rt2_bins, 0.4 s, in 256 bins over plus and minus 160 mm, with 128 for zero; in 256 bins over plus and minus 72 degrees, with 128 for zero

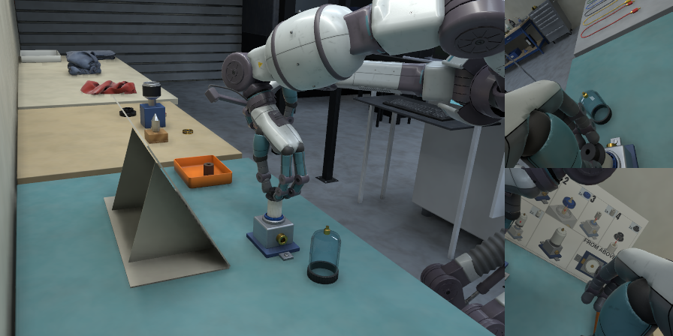R 734 -77 994, 1 0 -100, 99 17 1, 47, tips 22 25 153, 34 92 155, 9 91 155. L 774 186 932, 0 0 -100, 60 -80 0, 24, tips 21 -34 153, 34 -77 154, 9 -81 154. Camera 966 1044 1293, -15 -93 -34, -99 15 4

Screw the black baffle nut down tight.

0 128 128 128 128 128 128 154 128 128 128 128 128 128 128 128 128 128 128 128 128 128 131 240 128 124 127 128 131 128 128 130 127
